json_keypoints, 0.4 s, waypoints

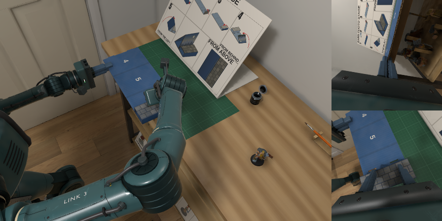R 551 27 44, 12 54 -83, 98 -21 1, 60. L 488 286 2, 100 -5 0, 0 2 -100, 2. Base. Camera 257 -481 764, 32 50 -80, 85 -53 1
{"right": {"points": [535.6, -38.0, 143.9, 511.4, 35.1, 43.6, 589.7, 18.0, 44.2]}, "left": {"points": [367.7, 291.6, 1.9, 487.6, 286.1, -8.9, 487.5, 285.6, 13.5]}, "base": [0.0, 0.0, 0.000]}

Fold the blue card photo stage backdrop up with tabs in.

{"right": {"points": [534.9, -36.5, 138.7, 510.6, 36.0, 37.9, 589.1, 18.9, 38.6]}, "left": {"points": [367.7, 286.8, 23.2, 487.8, 285.8, 14.5, 487.3, 277.2, 32.6]}, "base": [-0.1, 0.0, 0.000]}
